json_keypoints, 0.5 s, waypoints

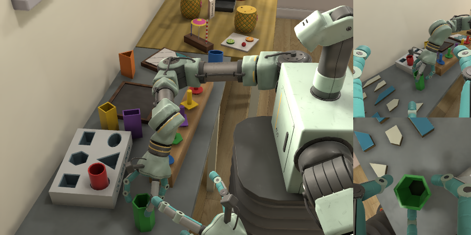R 462 98 94, 25 45 -86, 31 -88 -36, 72, tips 0 -44 146, 38 22 146, -38 22 147. L 343 262 301, 63 -77 -14, -69 -63 35, 142, tips 0 82 147, 71 -41 147, -71 -41 147. Base. Camera 332 760 943, 4 -77 -64, -100 -4 -2
{"right": {"points": [431.2, 44.7, 196.9, 447.2, 138.7, 110.7, 475.9, 58.0, 77.2], "thumb": [0.0, -44.1, 146.5], "index": [38.1, 21.8, 146.4], "middle": [-38.1, 21.8, 146.5]}, "left": {"points": [268.2, 353.9, 318.5, 287.5, 210.8, 330.0, 399.4, 313.1, 272.5], "thumb": [0.0, 82.0, 146.6], "index": [71.1, -41.1, 146.5], "middle": [-71.1, -41.0, 146.5]}, "base": [0.0, 0.0, 0.000]}

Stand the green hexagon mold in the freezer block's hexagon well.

{"right": {"points": [431.1, 44.6, 197.2, 449.1, 133.0, 108.7, 473.8, 63.4, 79.8], "thumb": [0.0, -36.3, 146.5], "index": [32.0, 18.6, 146.4], "middle": [-32.0, 18.7, 146.6]}, "left": {"points": [268.2, 354.5, 318.3, 287.5, 211.5, 329.8, 399.4, 313.8, 272.4]}, "base": [0.1, 0.1, 0.000]}
